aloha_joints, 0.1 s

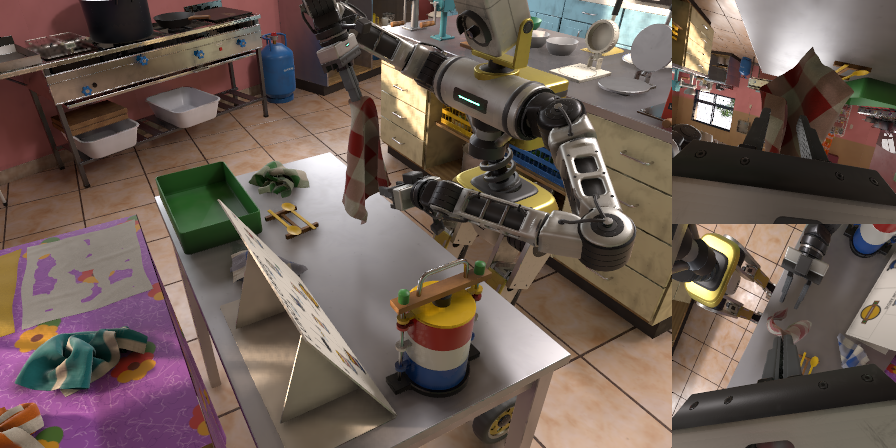R joints 122 32 -91 88 138 -99 115, 375 -78 373, -24 29 -93, 77 64 0, 2. L joints 59 59 -77 128 115 -28 -50, 329 11 163, 2 -94 -34, 100 2 0, 38. Torso joints 429. Base. Camera 904 879 757, -36 -75 -56, -89 46 -4
[1.023, 1.023, -1.341, 2.236, 2.004, -0.486, -0.872, 0.34, 2.137, 0.563, -1.583, 1.534, 2.413, -1.722, 2.004, 0.02, 0.429, 0.000, 0.000, 0.000]

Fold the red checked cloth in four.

[1.035, 0.982, -1.373, 2.225, 1.944, -0.459, -0.822, 0.34, 2.137, 0.563, -1.583, 1.534, 2.414, -1.722, 2.006, 0.01, 0.429, 0.000, 0.000, 0.000]
